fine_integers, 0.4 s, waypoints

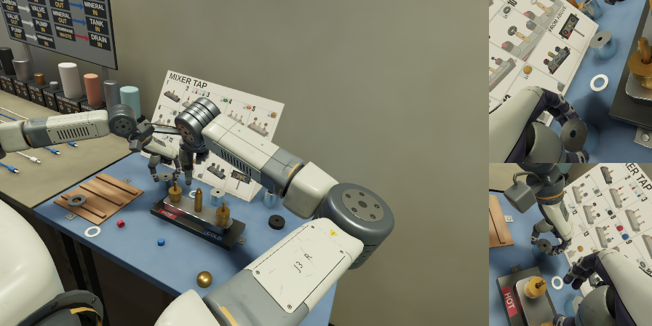R 536 36 150, 0 0 -100, 79 61 0, 42, tips 15 18 124, 24 76 126, 6 76 125, -10 40 66, -22 39 60. L 614 174 36, 0 0 -100, -76 64 0, 38, tips 16 -19 125, 24 -73 125, 6 -72 126, -10 -43 56, -22 -41 51. Base. Camera 38 -308 576, 79 31 -53, 43 -89 12
53576,3581,15040,13862,28161,-38,4241,1477,1818,12447,2355,7566,12557,649,7551,12478,-991,4016,6579,-2166,3906,5970,61418,17404,3603,-13231,28475,-6,3815,1647,-1948,12463,2438,-7316,12531,618,-7209,12576,-1010,-4296,5564,-2174,-4144,5064,0,0,0

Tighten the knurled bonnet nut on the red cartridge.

53525,6463,12972,9143,30077,22,4292,1495,1826,12450,2345,7587,12573,646,7557,12475,-993,4017,6567,-2144,3909,5979,61433,17404,3565,-13230,28478,-18,2321,1722,-3025,12269,2359,-6679,12400,617,-6899,12443,-1024,-4326,5542,-2132,-4144,5064,-1,-9,-2
